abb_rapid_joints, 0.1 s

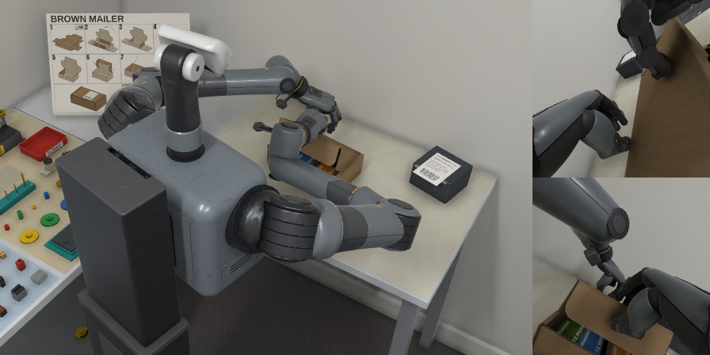R joints 59 28 -81 104 -4 -72 102, 567 128 944, 42 24 -88, 89 7 45, 26, tips 18 26 122, 26 69 124, 6 69 124, -13 41 61. L joints 48 51 -51 84 79 -42 -20, 691 171 874, 14 -6 -99, -63 77 -14, 21, tips 17 -28 124, 25 -65 125, 6 -65 125, -13 -40 67. Torso joints 649. Base. Camera -531 -719 2035, 55 50 -67, 69 -73 2
T_ROB_R: MoveAbsJ [59.4,27.6,-81.5,104.0,-4.3,-71.9,102.4], vmax, fine, tool0;
T_ROB_R: g_MoveTo 26.4;
T_ROB_R: Set_thumb [17.6,25.7,122.5];
T_ROB_R: Set_index [25.5,68.7,123.8];
T_ROB_R: Set_middle [5.6,68.5,124.0];
T_ROB_R: Set_ring [-13.3,41.0,61.2];
T_ROB_L: MoveAbsJ [48.1,51.3,-51.0,84.1,79.1,-42.4,-20.0], vmax, fine, tool0;
T_ROB_L: g_MoveTo 20.5;
T_ROB_L: Set_thumb [16.9,-28.2,123.7];
T_ROB_L: Set_index [25.2,-65.3,124.6];
T_ROB_L: Set_middle [5.6,-65.1,124.5];
T_ROB_L: Set_ring [-13.1,-40.3,66.8];
Set_torso [648.7];
Set_base [0.0,0.0,0.0];

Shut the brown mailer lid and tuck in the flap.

T_ROB_R: MoveAbsJ [56.7,26.6,-87.8,99.5,-22.5,-71.6,111.4], vmax, fine, tool0;
T_ROB_R: g_MoveTo 24.4;
T_ROB_R: Set_thumb [17.2,27.3,122.3];
T_ROB_R: Set_index [25.6,69.3,123.9];
T_ROB_R: Set_middle [5.6,68.3,124.0];
T_ROB_R: Set_ring [-13.4,40.9,60.5];
T_ROB_L: MoveAbsJ [48.0,51.2,-51.1,84.0,79.0,-42.3,-19.9], vmax, fine, tool0;
T_ROB_L: g_MoveTo 21.8;
T_ROB_L: Set_thumb [19.5,-26.7,123.5];
T_ROB_L: Set_index [25.4,-64.9,124.6];
T_ROB_L: Set_middle [5.6,-65.0,124.5];
T_ROB_L: Set_ring [-13.2,-40.3,66.9];
